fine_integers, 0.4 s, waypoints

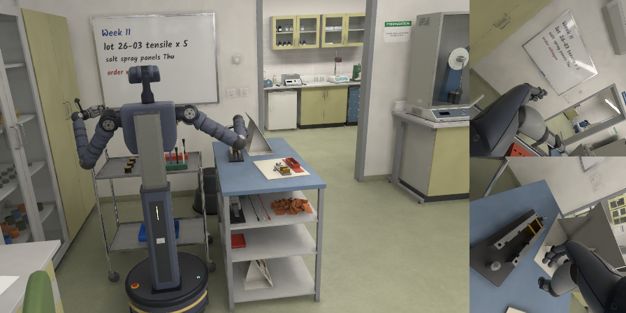R 412 -611 973, -6 -35 -93, 100 -2 -5, 28, tips 15 25 124, 24 68 126, 6 68 125, -10 41 66, -22 39 59. L 508 327 1280, 35 -93 8, -94 -35 4, 96, tips 15 12 123, 21 -106 124, 4 -106 125, -13 -107 122, -28 -104 102. Base. Camera -1978 -176 1661, 94 -14 -31, -16 -99 -4
41194,-61087,97282,20613,20299,-4338,2795,1534,2516,12396,2418,6802,12554,584,6819,12540,-1006,4063,6613,-2166,3947,5902,50757,32658,127964,14114,-9278,14874,9600,1502,1198,12309,2112,-10564,12424,397,-10617,12530,-1256,-10691,12154,-2814,-10436,10223,0,0,0

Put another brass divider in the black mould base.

28535,-67772,97492,20385,20474,-4077,2828,1541,2491,12442,2400,6821,12572,581,6823,12537,-1008,4063,6613,-2145,3951,5924,50791,32689,127949,14123,-9271,14876,9600,1500,1195,12310,2112,-10563,12425,397,-10616,12531,-1257,-10692,12153,-2815,-10436,10223,2,-1,-1
